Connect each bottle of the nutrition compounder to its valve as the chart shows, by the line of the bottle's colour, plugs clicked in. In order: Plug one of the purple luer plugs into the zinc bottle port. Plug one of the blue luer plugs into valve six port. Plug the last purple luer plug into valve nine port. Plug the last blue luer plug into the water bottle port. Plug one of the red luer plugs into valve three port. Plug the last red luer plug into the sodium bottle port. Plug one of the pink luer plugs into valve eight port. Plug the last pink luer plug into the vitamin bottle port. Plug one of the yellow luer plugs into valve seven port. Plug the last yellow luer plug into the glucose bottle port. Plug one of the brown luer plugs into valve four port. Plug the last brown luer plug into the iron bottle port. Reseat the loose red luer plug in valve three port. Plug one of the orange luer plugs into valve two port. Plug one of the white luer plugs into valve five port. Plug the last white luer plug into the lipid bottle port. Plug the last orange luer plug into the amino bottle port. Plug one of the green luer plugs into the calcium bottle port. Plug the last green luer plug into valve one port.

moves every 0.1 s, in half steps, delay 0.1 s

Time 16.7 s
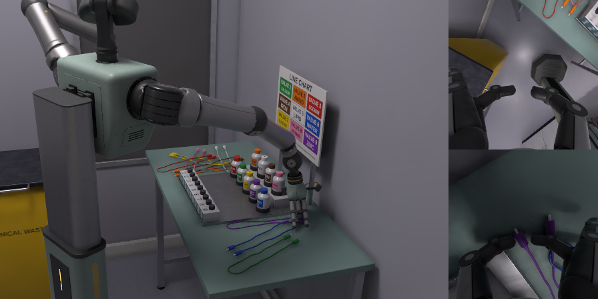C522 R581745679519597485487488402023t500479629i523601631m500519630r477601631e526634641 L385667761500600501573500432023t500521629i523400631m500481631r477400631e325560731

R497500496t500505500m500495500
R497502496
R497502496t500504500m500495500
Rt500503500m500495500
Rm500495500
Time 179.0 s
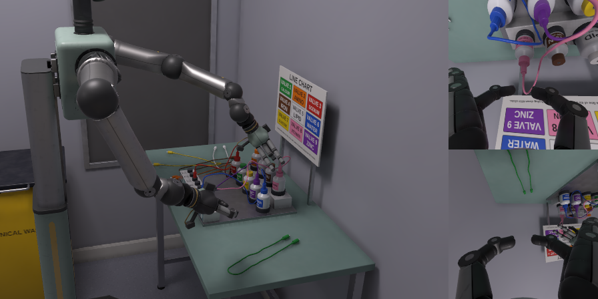C522 R510689593575546548446500584024t500478629i523599632m500520631r477602629e424588543 L552688702552585506489500599023t500521629i523401632m500480631r477397629e453611742

L392494568493504530500i500496496e489496601
L390510578492502524500i500498498
L396518577494502521500e473510598
L399522572495504519500e470488595
L397524571495502517500e466468595
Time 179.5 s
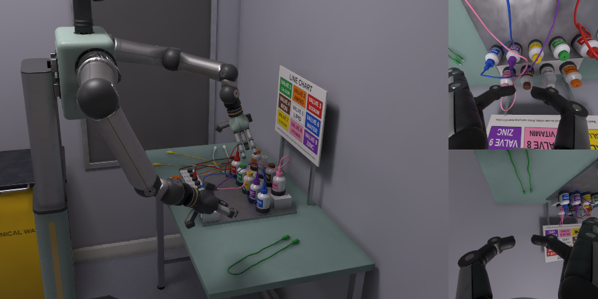C522 R510689594575546548446500584024t500478629i523599632m500520631r477602629e424588543 L526689718532595500492503600023t500521629i523401632m500480631r477397629e449612767

L395526571495502517500e461476588
L395526575495502517500i500497498e456480583
L396528579495502517500e445490583
L398526577495502517500i500496496e440506575
L399530574495502517500e439510568
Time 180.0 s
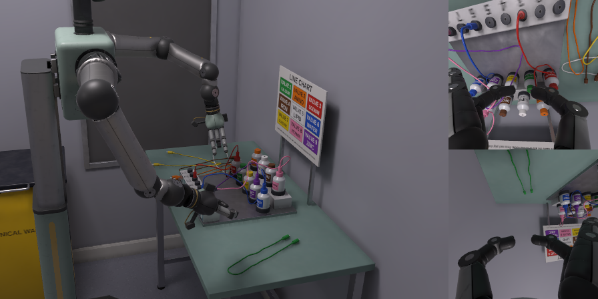C522 R510689593575546548446500584024t500478629i523599632m500520631r477602629e424588543 L498696738518598496493505600023t500521629i523400631m500480631r477397629e436606792

L399530574495502515500
L399530572497502515500i500499499
L401530572497502515500
L399534574497502515500
L400534576497502515500
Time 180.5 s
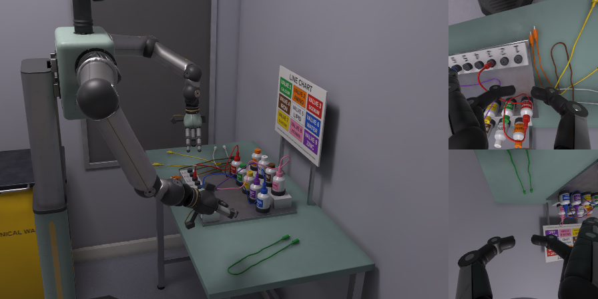C522 R510689593575546548446500584024t500478629i523599632m500520631r477602629e424588543 L468706760503600492494509599023t500521629i523397629m500480631r477397629e412610813

L403536574497502515500
L405538571497502515500e434502530
L403542572497500515500e435500526
L410546568497500515500
L414552566497502517500
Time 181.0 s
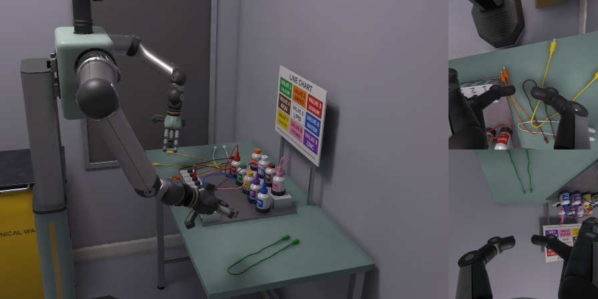C522 R510689593575546548446500584024t500478629i523599632m500520631r477602629e424588543 L444715778490599489494511599023t500521629i523397629m500480631r477397629e396610821

L428556553497502515500
L453554535497500509500
L475538519
L491514506
hold
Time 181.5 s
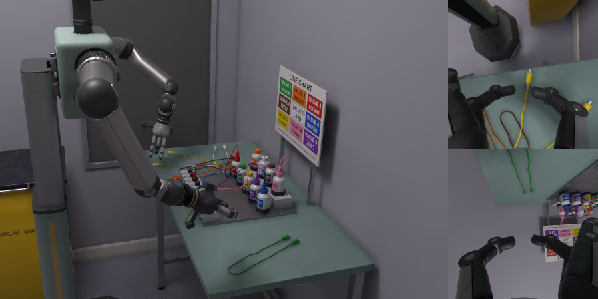C522 R510689593575546548446500584024t500478629i523599632m500520631r477602629e424588543 L428729790480597486494513599023t500521629i523397629m500480631r477397629e388615822

hold
hold
hold
hold
hold
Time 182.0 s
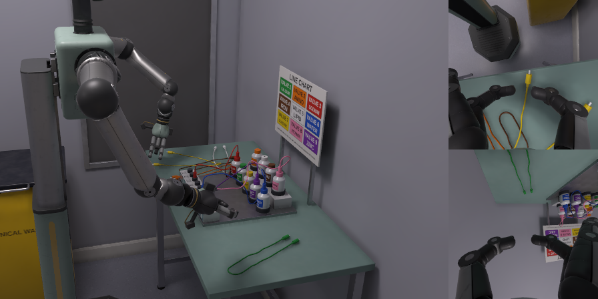C522 R510689593575546548446500584024t500478629i523599632m500520631r477602629e424588543 L428729790480597486494513599023t500521629i523397629m500480631r477397629e388615822

L498522502500502500500
L499544506500506500500
L499554506500506500500
L497552505500504500500
L496542501
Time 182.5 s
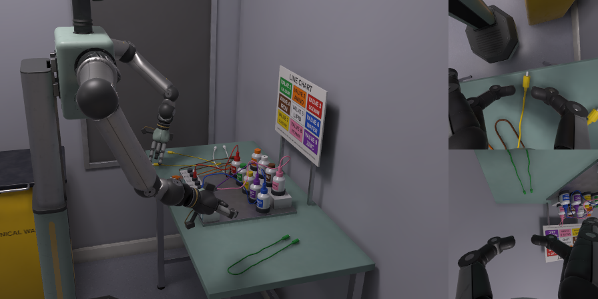C522 R510689593575546548446500584024t500478629i523599632m500520631r477602629e424588543 L428737791479597487497513599023t500521629i523397629m500480631r477397629e391619820

L498532500
L498520500
L498510500
L498504500
hold
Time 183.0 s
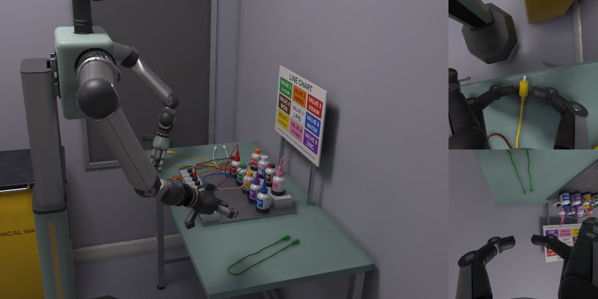C522 R510689593575546548446500584024t500478629i523599632m500520631r477602629e424588543 L428745792479597487497513599023t500521629i523397629m500480631r477397629e393623818

hold
hold
L498502498t500499501m500502500
L498504498t500496501m500505500
hold
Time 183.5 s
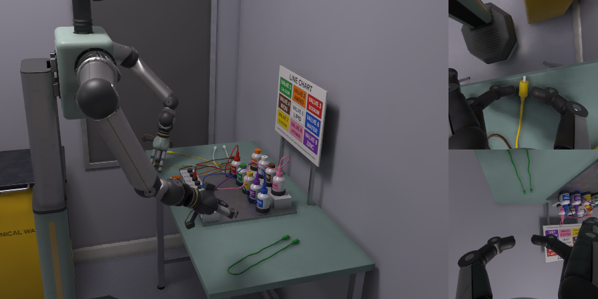C522 R510689593575546548446500584024t500478629i523599632m500520631r477602629e424588543 L428746792479597487497512599022t500521628i523397629m500481631r477397629e393623818

Lt500496501m500505500
Lm500505500
Lt500498501m500505500
Lt500498501m500505500
L496502499t500502501m500501500
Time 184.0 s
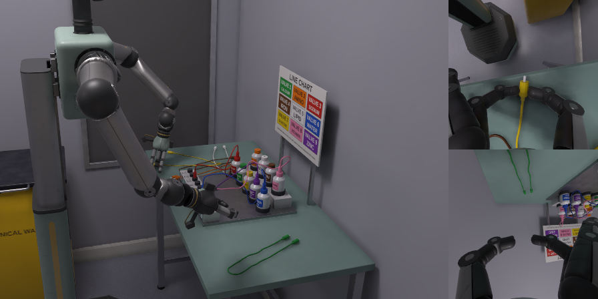C522 R510689593575546548446500584024t500478629i523599632m500520631r477602629e424588543 L428746792479597488497512599011t500516628i523397629m500487631r477397629e393623818

L496494499t500496497i500503503m500510494r500503503
L496484501t500490493i500505504m500519486r500506505
L498466500t500484489i500506505m500524481r500506505
L498456500t500486491i500506505m500520485r500506505
L498468500t500488494i500506505m500517490r500506505
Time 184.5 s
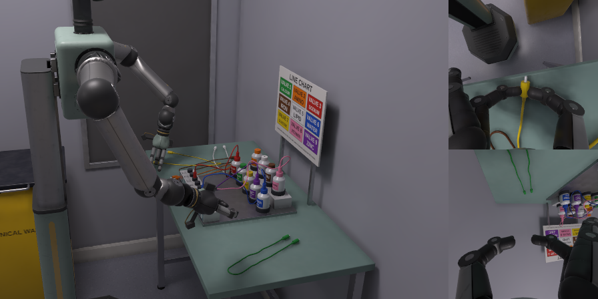C522 R510689593575546548446500584024t500478629i523599632m500520631r477602629e424588543 L428741791479597487497513599007t500515628i523402633m500490629r477402633e391620820

Lt500492496i500507505m500512494r500506505
Li500507505m500511494r500507505
L498500502t500493496i500507504
Li500507504
Li500507504r500503502
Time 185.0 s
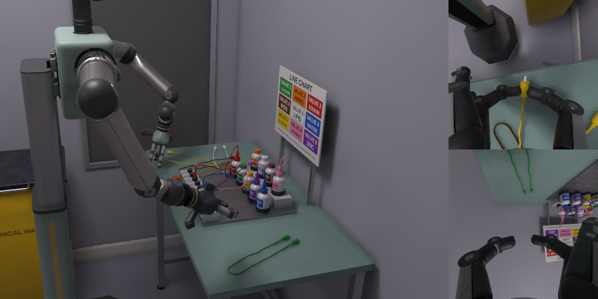C522 R510689593575546548446500584024t500478629i523599632m500520631r477602629e424588543 L428738791479597487497513599007t500515628i523411639m500490630r477410640e391619820

Li500507504r500503502
L506484501502504489500i500507503
L521454504505508471500
L533430504508510454500i500503501r500500499
L538420506509510448500t500492496m500513493r500499499
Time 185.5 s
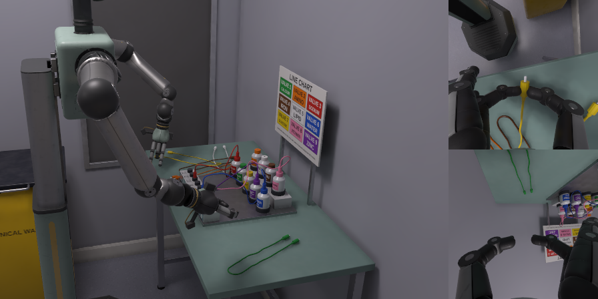C522 R510689593575546548446500584024t500478629i523599632m500520631r477602629e424588543 L432732792493599491503510599007t500515628i523422645m500490630r477414642e380614824

L541418505507510446500r500501500
L548418506503510447500t500490495m500515491r500504502
L549422504500510451500t500489493m500518488
L553424503497512458500t500487492m500520486r500504502
L555426503495514460500t500486490m500522484r500504502
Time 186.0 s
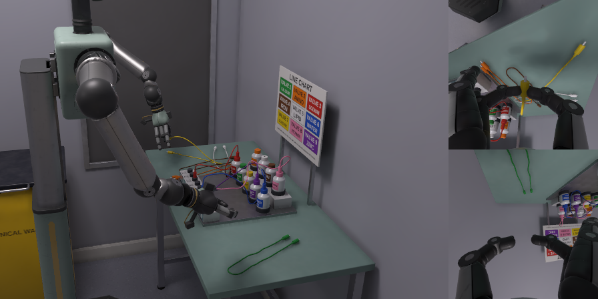C522 R510689593575546548446500584024t500478629i523599632m500520631r477602629e424588543 L444712794535593494514501599006t500514628i523422645m500490630r477417643e360606826

L559426500493514461500t500484489m500524482
L557428500491516463500r500503501
L557428500490516463500t500483489m500526481
L557428500488516464500r500502501
L559428500488516464500
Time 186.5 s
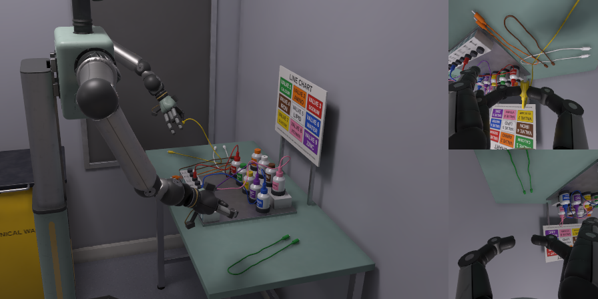C522 R510689593575546548446500584024t500478629i523599632m500520631r477602629e424588543 L462689794566573480530500596006t500514628i523422645m500490631r477422645e350601825

L557428502488516466500
L559426500488516466500t500485490i500501501m500524483
L557428498487514470500t500488492i500503501m500519487r500502501
L557426498487512472500t500491494m500515491
L555426499488510476500t500491495i500502501m500514492r500501500
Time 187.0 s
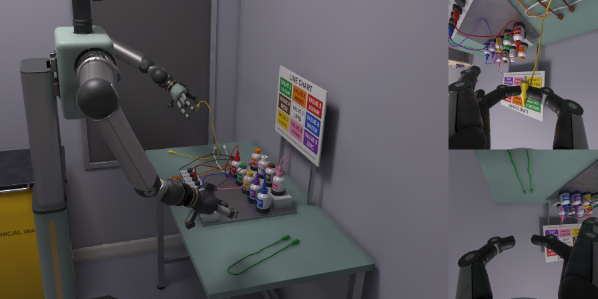C522 R510689593575546548446500584024t500478629i523599632m500520631r477602629e424588543 L479669793580547462543500590006t500514629i523423645m500490631r477423646e353602825

L556422496488510478500t500492495m500513492
L556422494491508481500t500490494i500499500m500516491r500499499e538500506
L554422495491506483500t500488493i500499499m500518489e537498504
L554422495491506483500t500492495m500513492e539500503
L552424493491506483500e543500503
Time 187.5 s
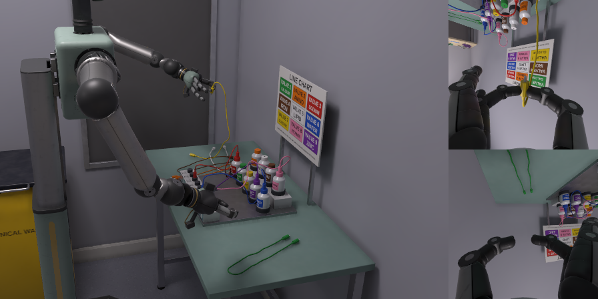C522 R510689593575546547446500584024t500478629i523599632m500520631r477602629e424588543 L494649792583529453550500587006t500514629i523424646m500490631r477423645e360602826

L550418495491506483500i500499500
L544416498491506485500
L535410504491506485500
L520408509492506487500
L504408513494506491500
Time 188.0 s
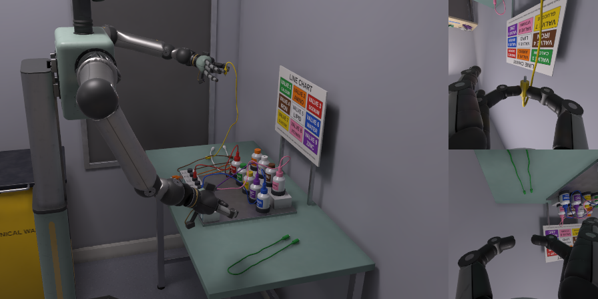C522 R510689593575546548446500584024t500478629i523599632m500520631r477602629e424588543 L508624791583512445556500583006t500514629i523423645m500490631r477423645e370601827

L491408518495506493500
L485412521497506494500
L485424519497504496500
L488448512
L493476505500502498500
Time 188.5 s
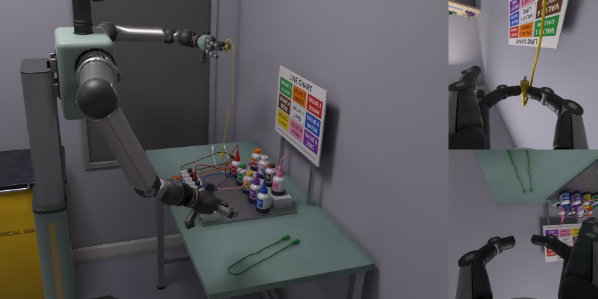C522 R510689593575546548446500584024t500478629i523599632m500520631r477602629e424588543 L506603796580506441559500581006t500514629i523423645m500490631r477423645e369598827

hold
hold
hold
hold
hold
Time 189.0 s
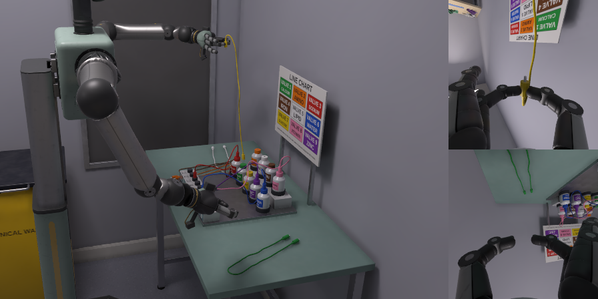C522 R510689593575546548446500584024t500478629i523599632m500520631r477602629e424588543 L506600796580505440560500580006t500514629i523423645m500490631r477423645e368597827

hold
hold
hold
hold
hold
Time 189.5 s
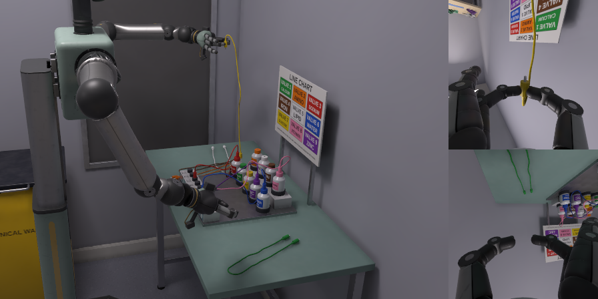C522 R510689593575546548446500584024t500478629i523599632m500520631r477602629e424588543 L505600796580505440560499580006t500514629i523423645m500490631r477423645e368597827

hold
hold
hold
hold
hold
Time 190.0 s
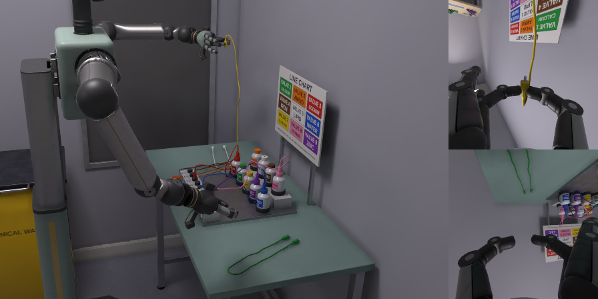C522 R510689593575546548446500584024t500478629i523599632m500520631r477602629e424588543 L505600796580505440560499580006t500514629i523423645m500490631r477423645e368597827

hold
hold
hold
hold
hold
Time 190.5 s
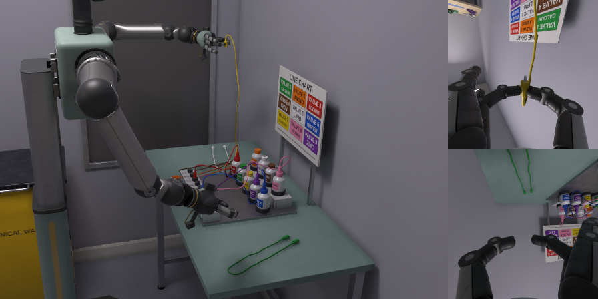C522 R510689593575546548446500584024t500478629i523599632m500520631r477602629e424588543 L505600796580505440560499580006t500514629i523423645m500490631r477423645e368597827

hold
hold
hold
hold
hold
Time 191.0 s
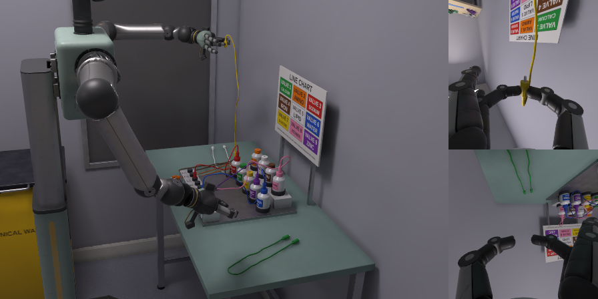C522 R510689593575546548446500584024t500478629i523599632m500520631r477602629e424588543 L505600796580505440560499580006t500514629i523423645m500490631r477423645e368597827

hold
hold
hold
hold
hold
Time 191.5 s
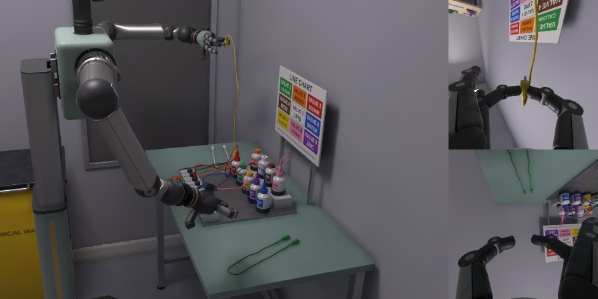C522 R510689593575546548446500584024t500478629i523599632m500520631r477602629e424588543 L505600796580505440560499580006t500514629i523423645m500490631r477423645e368597827

hold
hold
hold
hold
hold
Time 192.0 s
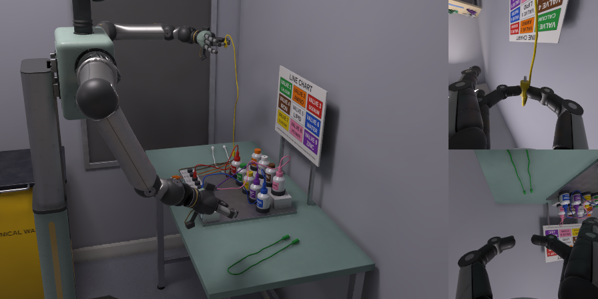C522 R510689593575546548446500584024t500478629i523599632m500520631r477602629e424588543 L505600796580505440560499580006t500514629i523423645m500490631r477423645e368597827

hold
hold
hold
hold
L471498509
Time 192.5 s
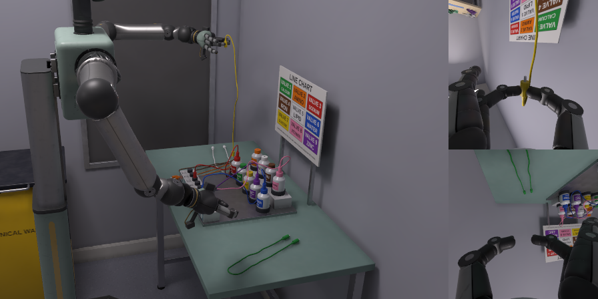C522 R510689593575546548446500584024t500478629i523599632m500520631r477602629e424588543 L505600796580505440560499580006t500514629i523423645m500490631r477423645e368597827

L441500523500502500500
L418500533
L407502537498504500500
L403502537
L405502537500504500500t500490494m500515491
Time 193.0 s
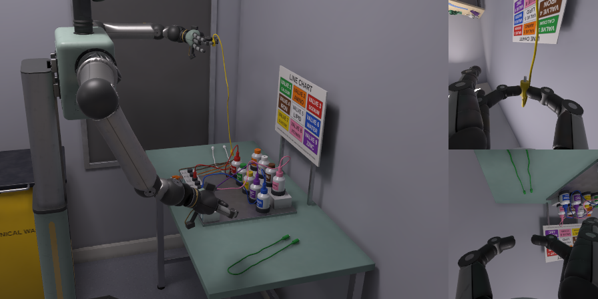C522 R510689593575546548446500584024t500478629i523599632m500520631r477602629e424588543 L490601803579505439561500579006t500514629i523423645m500490631r477423645e354596826

L405506537500506500500t500488493m500518489
L406510531500506500500t500487491m500520486
L405516527500504500500t500485490m500522484
L406524520500504500500t500484489m500525482e437498475
L409538516500504500500t500483488m500526481e443500474
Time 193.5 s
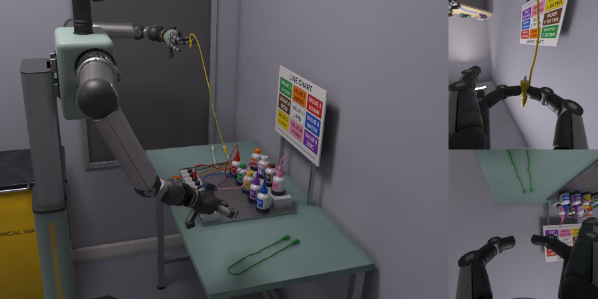C522 R510689593575546548446500584024t500478629i523599632m500520631r477602629e424588543 L464604812577505437563500577006t500514629i523423645m500490631r477423645e333594820

L421552510500504500500e455498477
L445572499502502502500e473496486
L470588489503500504500t500484489m500524483e488500492
L494590477503498504500t500486490m500522485
L512588465505496505500t500489493i500503501m500517490r500503501
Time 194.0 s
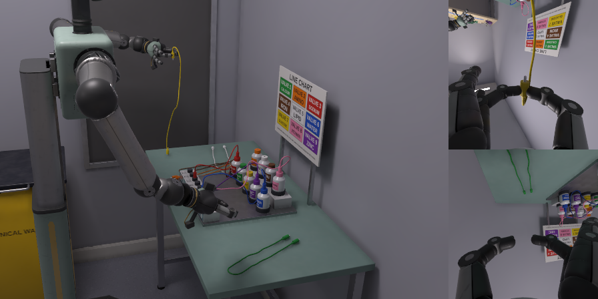C522 R510689593575546548446500584024t500478629i523599632m500520631r477602629e424588543 L446621813576507436564500576006t500514629i523423645m500490631r477423645e322594814

L528578450505496507500t500492495i500502501m500513493r500502501
L538566439505496507500t500491494i500501500m500514491r500501500
L543558430505494507500t500489493i500499500m500517489r500499500
L544554427505494507500t500488491i500498499m500519487
L544550429505496505500t500486490m500521485r500498499
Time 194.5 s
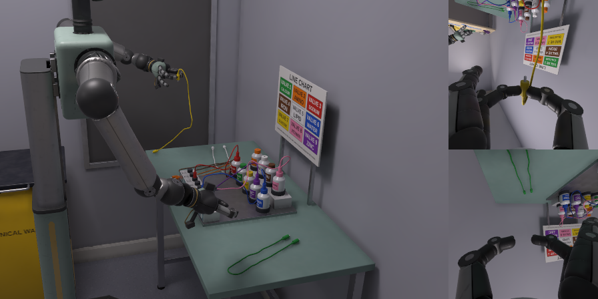C522 R510689593575546547446500584024t500478629i523599632m500520631r477602629e424588543 L456643798578515440561501579006t500514629i523424646m500490631r477424646e332595819

L546550429505496505500t500485489m500524483
L548550429505496507500t500483488m500526480
L548548429505496505500
L548546427503498504500
L548544425503498506500
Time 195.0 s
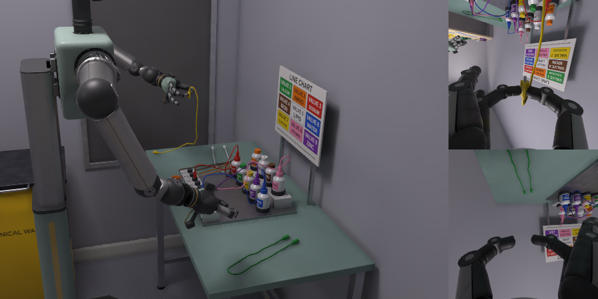C522 R510689593575546547446500584024t500478629i523599632m500520631r477602629e424588543 L470658778579521443559500581006t500514629i523423645m500490631r477423645e349601825

L545542423
L539538420503500504500e576528507
L534538417503500506500e580526502
L532536417505500503500
L527540412505500503500
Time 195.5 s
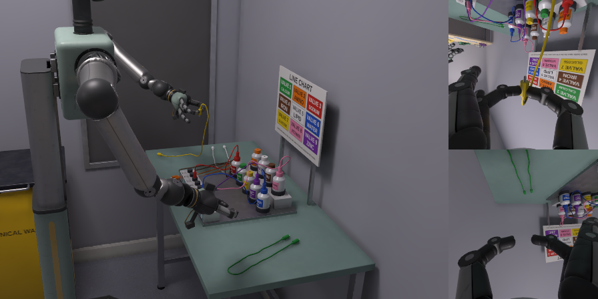C522 R510689593575546547446500584024t500478629i523599632m500520631r477602629e424588543 L481668759579525444558501581006t500514629i523423645m500490631r477423645e366608826

L524538415503498504500
L519540413503500504500
L517542412503500504500e577542474
L515542412503500504500
L511542415503500504500
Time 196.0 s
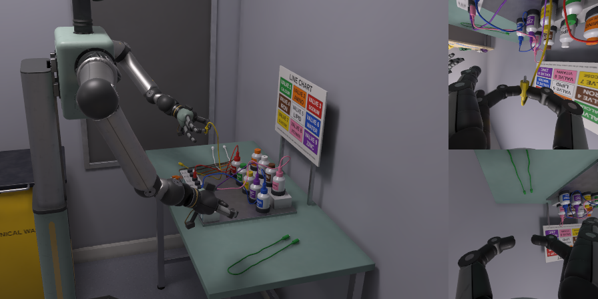C522 R510689593575546547446500584024t500478629i523599632m500520631r477602629e424588543 L489681731577530444558500581006t500514629i523423645m500490631r477423645e391622819

L507546413503500504500
L508546415503498504500e561552453
L504550416503500504500t500485489m500524483e558552447
L500552419503500504500t500483488m500526481e549554445
L499558423503500504500t500484489m500524483e542556440
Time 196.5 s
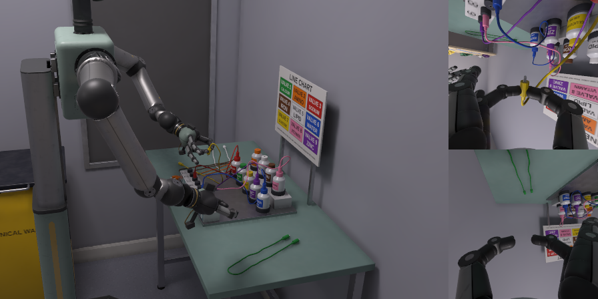C522 R510689593575546548446500584024t500478629i523599632m500520631r477602629e424588543 L492695707576534445558500581006t500514629i523423645m500490631r477423645e406637806

L495562426503500504500t500486490i500501500m500522485r500501501e534554437
L493568434t500489492i500501501m500518488e525554435
L490574443502500502500t500487491m500520486e517554436
L491572461t500488492m500518488e509546446
L494560479t500487491m500520486
